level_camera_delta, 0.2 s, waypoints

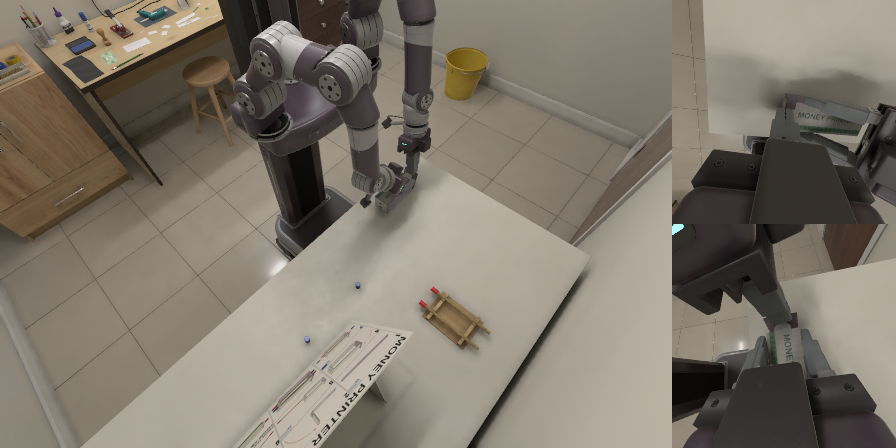R 159 805 687, 53 66 54, 72 0 -70, 47. L 188 791 717, 3 97 -22, -69 -14 -71, 0. Base. Camera 863, -5 83 55, 100 6 0

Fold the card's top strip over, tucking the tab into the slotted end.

R503500503500500500498 L500500500500500500499 B500500500
